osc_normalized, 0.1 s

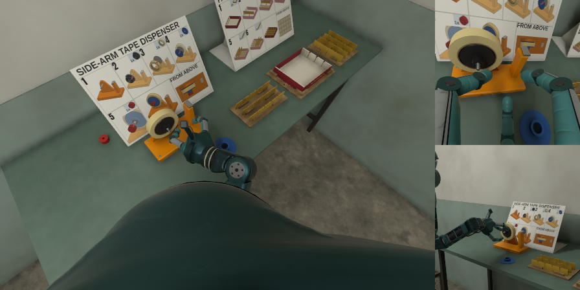R 468 8 132, 86 19 -48, 8 -97 -25, 52, tips 0 -36 152, 29 17 152, -29 17 152. Base. Camera 94 -12 706, 47 -9 -88, -18 -98 0

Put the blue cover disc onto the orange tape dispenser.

[-0.001, -0.039, -0.019, 0.024, 0.087, -0.064, 0.45, 0.000, -0.020, 0.018, 0.080, 0.052, 0.030, -0.080, 0.052, 0.030, 0.000, 0.000, 0.000]
